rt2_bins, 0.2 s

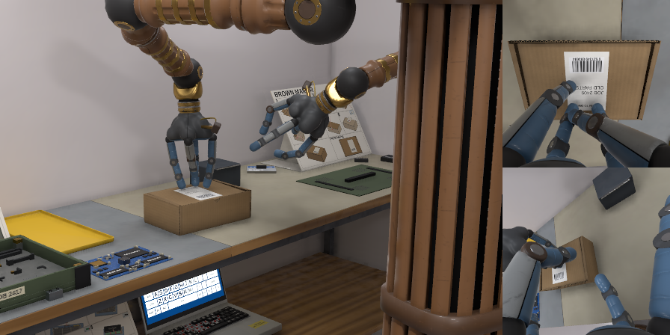R 677 -55 1005, 67 42 -61, -52 -33 -79, 50, tips 0 -35 179, 140 0 163, 0 35 179, -146 0 157. L 730 162 913, -9 -2 -100, -82 57 6, 0, tips 0 -27 161, 32 -5 189, -1 -35 190, -32 -4 190. Base. Camera -1044 1094 1412, 82 -52 -23, -53 -85 1

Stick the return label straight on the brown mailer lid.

0 128 128 128 128 128 128 190 128 128 128 128 128 128 128 128 128 128 128 128 128 128 122 128 128 128 255 128 128 128 128 128 128 128 128 128 128 128 128 128 128 128
